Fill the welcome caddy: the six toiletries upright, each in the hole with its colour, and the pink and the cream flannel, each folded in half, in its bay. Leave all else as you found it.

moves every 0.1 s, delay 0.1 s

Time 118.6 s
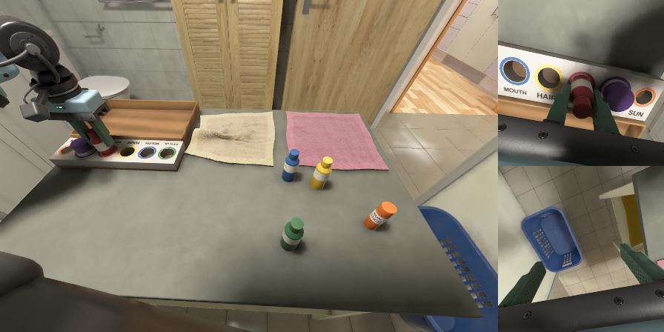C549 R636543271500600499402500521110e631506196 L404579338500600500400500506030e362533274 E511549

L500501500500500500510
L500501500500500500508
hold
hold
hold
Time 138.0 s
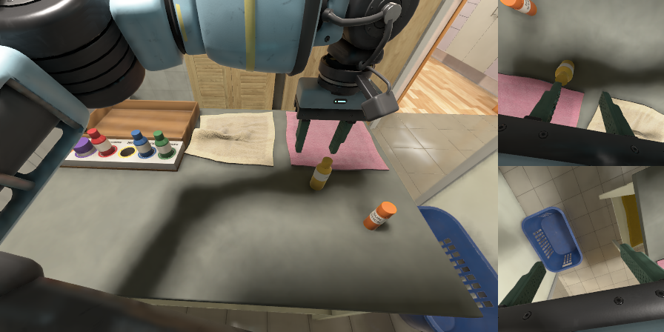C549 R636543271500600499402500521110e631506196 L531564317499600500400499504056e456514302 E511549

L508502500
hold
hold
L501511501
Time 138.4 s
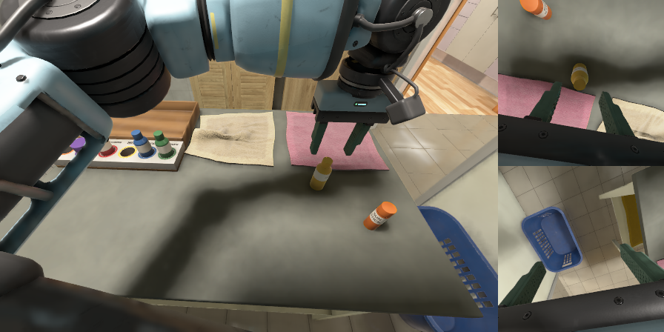C549 R636543271500600499402500521110e631506196 L536564317500600500400500504056e461515300 E511549

L503523501
L502529501
L501529500500501499485
L500526500
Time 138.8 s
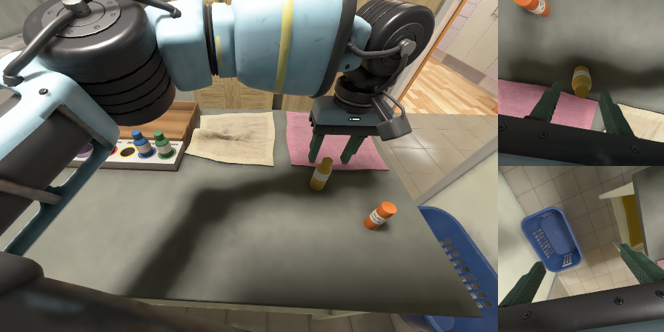C549 R636543271500600499402500521110e631506196 L537573317500600500400500504056e462519301 E511549

L500519500500500500500
L500510500
hold
hold
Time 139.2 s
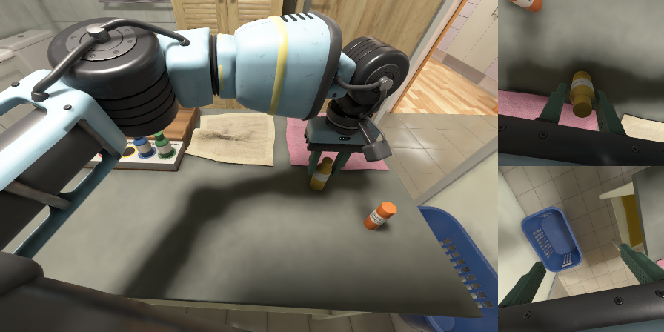C549 R636543271500600499402500521110e631506196 L537581317500600500400500505041e461524302 E511549

L499500500500500500482
hold
hold
hold
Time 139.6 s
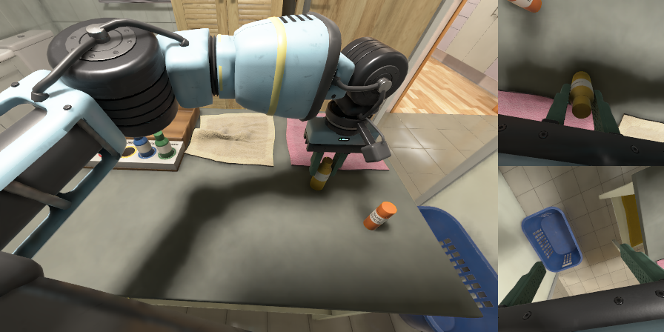C549 R636543271500600499402500521110e631506196 L537581317500600500400500505031e461524303 E511549

hold
hold
L497489501
L491479501
L475478501
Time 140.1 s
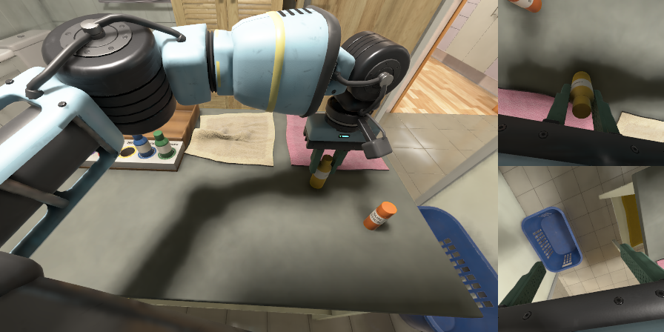C549 R636543271500600499402500521110e631506196 L536578317500600500400500505030e461523303 E511549

L460485501
L452490503e453488508
L449494503
L449495502
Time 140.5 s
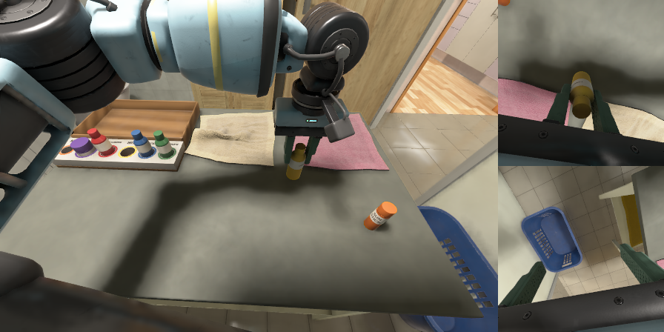C549 R636543271500600499402500521110e631506196 L518572318501600500400500505030e445517306 E511549

L449495502
L449495502
L449495502
L449495503e452497490
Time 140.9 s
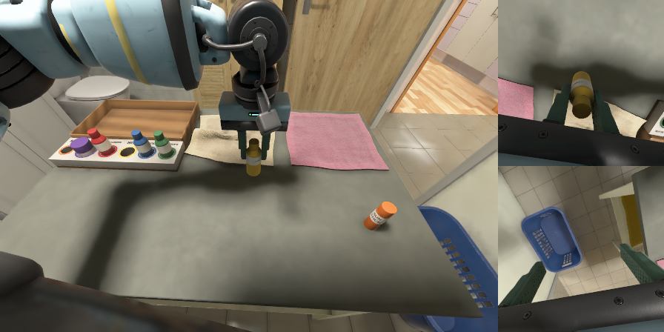C549 R636543271500600499402500521110e631506196 L496570319501600500400501505030e422516306 E511549

L449495503
L449495502
L448495503
L449495503
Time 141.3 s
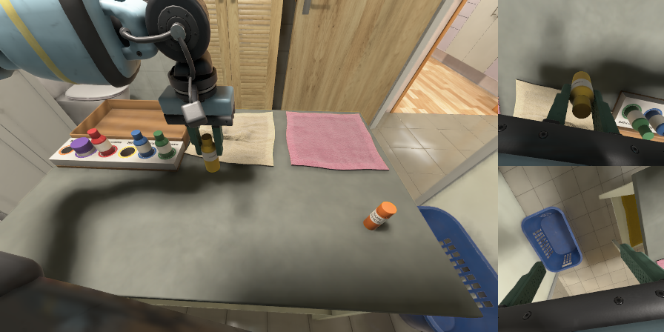C549 R636543271500600499402500521110e631506196 L473568320501600500400501505030e401517301 E511549

L449495502e458504477
L449495502e462505476
L449495502e463507474
L449495503e466508473
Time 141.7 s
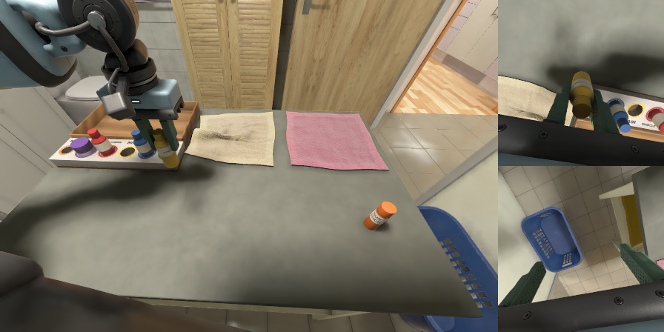C549 R636543271500600499402500521110e631506196 L450566321500600500400500505030e382520291 E511549

L449495503e469510473
L450495503e472510473
L451496505
L460500511
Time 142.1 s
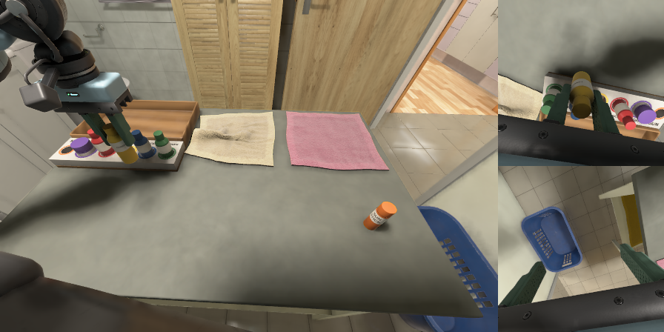C549 R636543271500600499402500521110e631506196 L428564323501600500400501505030e368524279 E511549

L471504519
L485508525
L494511527
L499510524
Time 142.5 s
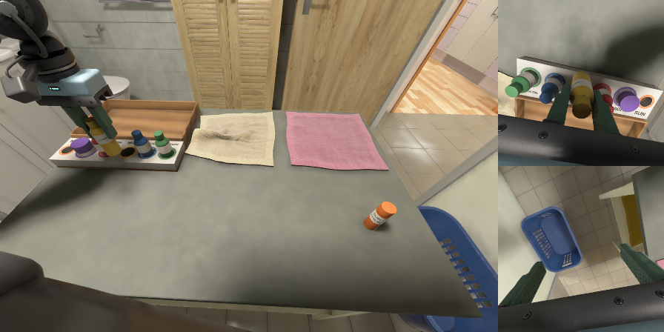C549 R636543271500600499402500521110e631506196 L417566331500600499400500505030e365527276 E511549

L501507519
L502504511501500500500
hold
hold
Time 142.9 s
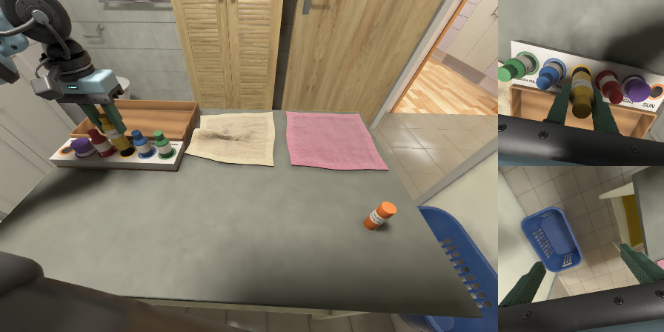C549 R636543271500600499402500521110e631506196 L417569338500600500400500505030e368527280 E511549

hold
L499507499
L499514499e498502498
L500518499e498502498
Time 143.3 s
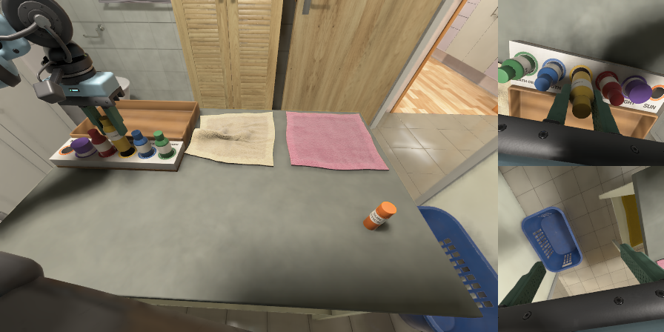C549 R636543271500600499402500521110e631506196 L416571338500600500400500505030e368528280 E511549

L500516499
L500515500
L500513500
L500508500
